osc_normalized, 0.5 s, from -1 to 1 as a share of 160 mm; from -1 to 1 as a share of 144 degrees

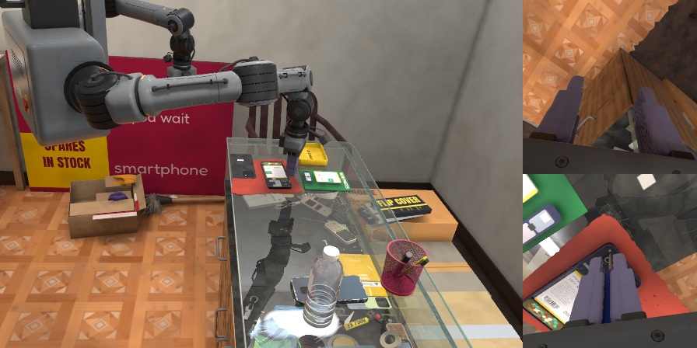R 570 -303 1024, 0 0 -100, -77 -63 0, 9. L 472 250 1061, 0 0 -100, 100 0 0, 50. Base. Camera -260 -1246 1723, 52 69 -50, 82 -56 9

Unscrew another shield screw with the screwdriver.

[-0.009, -0.007, -0.001, 0.001, -0.002, -0.449, 1.00, 0.000, 0.000, 0.000, 0.000, 0.000, 0.000, -0.07, 0.000, 0.000, 0.000]
